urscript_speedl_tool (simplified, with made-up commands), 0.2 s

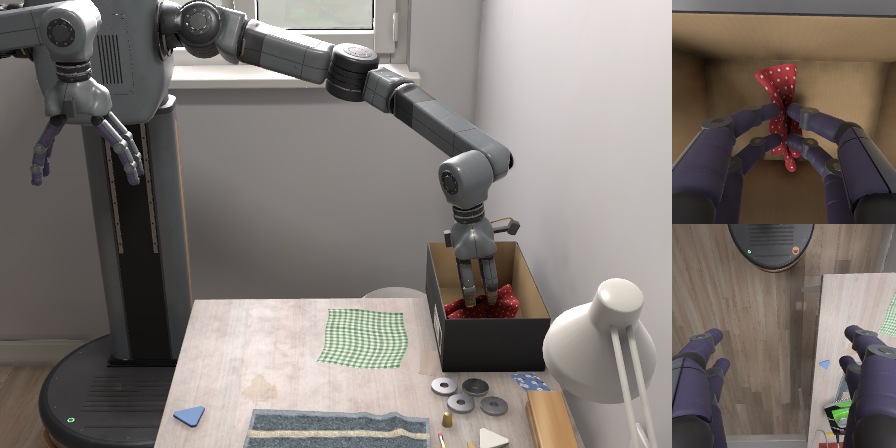R -458 589 1459, 0 100 0, 100 0 1, 151, tips 22 -87 176, 22 87 176, -22 87 176, -22 -87 176. L 283 872 1490, 17 98 2, 1 1 -100, 8, tips 22 13 175, 22 -15 174, -22 -12 175, -22 13 175. Camera 1687, 0 43 90, 100 1 0

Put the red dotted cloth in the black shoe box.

right: speedl(in_tool([0.000, 0.000, 0.000, 0.00, 0.00, 0.00]), a=5)
right: rq_move(0)
right: set_thumb([0.000, 0.000, 0.000])
right: set_index([0.000, 0.000, 0.000])
right: set_middle([0.000, 0.000, 0.000])
right: set_ring([0.000, 0.000, 0.000])
left: speedl(in_tool([0.000, 0.000, 0.000, 0.00, 0.00, 0.00]), a=5)
left: rq_move(210)
left: set_thumb([0.000, 0.005, 0.000])
left: set_index([0.000, -0.009, 0.001])
left: set_middle([0.000, -0.011, 0.000])
left: set_ring([0.000, 0.006, -0.001])
